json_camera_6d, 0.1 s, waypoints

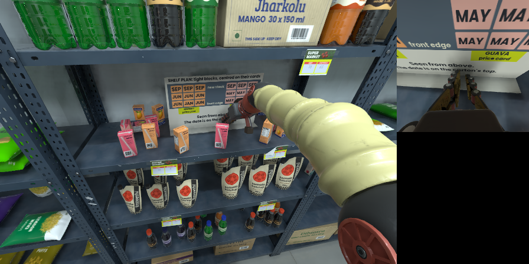R 133 -47 747, -21 22 95, 96 -15 25, 14. Base. Head -10 32. Camera 396, 0 -85 -53
{"arm": {"position": [0.133, -0.047, 0.747], "rotation": [-0.195, -0.964, 0.182, 0.957, -0.147, 0.250], "gripper": 0.014}, "base": [0.000, 0.000, 0.000], "head": [-0.174, 0.559]}

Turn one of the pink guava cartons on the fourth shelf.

{"arm": {"position": [0.134, -0.042, 0.740], "rotation": [-0.195, -0.964, 0.182, 0.957, -0.147, 0.249], "gripper": 0.014}, "base": [-0.001, 0.000, 0.000], "head": [-0.176, 0.561]}
